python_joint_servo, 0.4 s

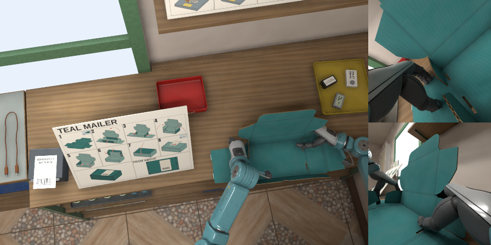R joints 45 9 -9 57 94 -57 -43, 635 -69 823, 2 84 -54, 80 31 51, 45, tips 20 23 123, 22 85 125, 4 81 125. L joints 48 19 -32 96 16 -85 31, 605 165 818, 0 0 -100, -100 2 0, 54, tips 14 -11 125, 22 -81 126, 4 -81 125. Torso joints 228. Base. Camera 322 394 2196, 30 -4 -95, -16 -99 0
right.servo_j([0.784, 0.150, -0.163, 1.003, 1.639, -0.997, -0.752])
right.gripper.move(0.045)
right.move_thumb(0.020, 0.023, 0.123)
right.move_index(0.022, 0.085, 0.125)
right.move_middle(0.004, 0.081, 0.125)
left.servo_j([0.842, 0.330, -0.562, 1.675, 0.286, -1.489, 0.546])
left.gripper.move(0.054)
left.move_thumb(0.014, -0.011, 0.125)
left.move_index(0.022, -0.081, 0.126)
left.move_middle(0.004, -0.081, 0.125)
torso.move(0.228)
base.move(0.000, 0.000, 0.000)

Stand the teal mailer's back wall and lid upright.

right.servo_j([0.783, 0.150, -0.174, 1.008, 1.624, -0.997, -0.757])
right.gripper.move(0.096)
right.move_thumb(0.012, -0.023, 0.118)
right.move_index(0.021, 0.093, 0.125)
right.move_middle(0.004, 0.092, 0.125)
left.servo_j([0.824, 0.331, -0.567, 1.662, 0.278, -1.464, 0.550])
left.gripper.move(0.050)
left.move_thumb(0.018, -0.017, 0.125)
left.move_index(0.021, -0.081, 0.126)
left.move_middle(0.004, -0.083, 0.126)
torso.move(0.227)
